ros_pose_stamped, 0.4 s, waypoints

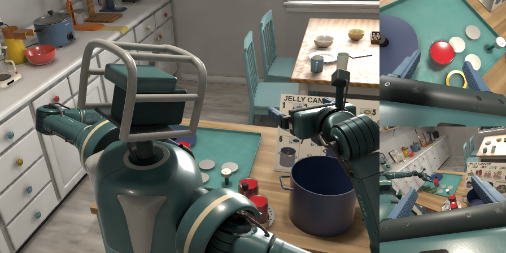R 291 -205 1454, 45 86 -24, 89 -46 1, 110. L 425 490 1003, 68 -21 -70, -29 -96 0, 86. Base. Camera -344 -677 1876, 51 69 -51, 78 -63 -8
right_pose: {position: {x: 0.2907, y: -0.2047, z: 1.4537}, orientation: {x: -0.670, y: -0.410, z: -0.531, w: 0.318}}
right_gripper: {position: 0.1100}
left_pose: {position: {x: 0.4253, y: 0.4903, z: 1.0034}, orientation: {x: 0.913, y: -0.133, z: 0.380, w: 0.057}}
left_gripper: {position: 0.0861}
base: {forward: 0.0000, left: 0.0000, turn_left: 0.000}

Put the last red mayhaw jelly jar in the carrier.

left_pose: {position: {x: 0.4678, y: 0.4770, z: 0.9316}, orientation: {x: 0.913, y: -0.134, z: 0.380, w: 0.058}}
base: {forward: -0.0002, left: 0.0000, turn_left: 0.000}
